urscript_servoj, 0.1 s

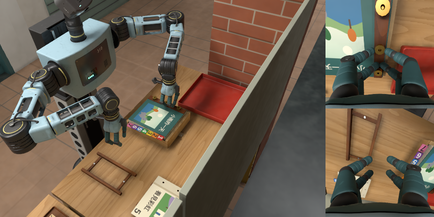R joints 96 61 -91 128 -85 92 138, 377 -195 153, 0 0 -100, -32 95 0, 30, tips 19 -23 131, 19 23 131, -19 23 131, -19 -24 131. L joints 93 46 -99 115 -91 83 162, 419 140 92, 0 0 -100, -5 100 0, 19, tips 18 17 130, 19 -18 130, -19 -8 129, -19 8 129. Torso joints 678. Base. Camera 955 -671 1048, -41 57 -71, 84 54 -5
servoj([1.6792, 1.0679, -1.5855, 2.2309, -1.4872, 1.5989, 2.4083]) # right
rq_move(187) # right
set_thumb([0.019, -0.023, 0.131]) # right
set_index([0.019, 0.023, 0.131]) # right
set_middle([-0.019, 0.023, 0.131]) # right
set_ring([-0.019, -0.024, 0.131]) # right
servoj([1.6215, 0.7957, -1.7288, 2.0083, -1.5958, 1.4419, 2.8331]) # left
rq_move(212) # left
set_thumb([0.018, 0.017, 0.130]) # left
set_index([0.019, -0.018, 0.130]) # left
set_middle([-0.019, -0.008, 0.129]) # left
set_ring([-0.019, 0.008, 0.129]) # left
set_torso([0.678])
set_base([0.000, 0.000, 0.0000])

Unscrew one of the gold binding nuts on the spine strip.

servoj([1.6786, 1.0667, -1.5860, 2.2284, -1.4878, 1.5985, 2.4069]) # right
servoj([1.6199, 0.7749, -1.7246, 2.0060, -1.5925, 1.4439, 2.4623]) # left
rq_move(169) # left
set_thumb([0.019, 0.028, 0.130]) # left
set_index([0.019, -0.028, 0.130]) # left
set_middle([-0.019, -0.022, 0.130]) # left
set_ring([-0.019, 0.023, 0.130]) # left
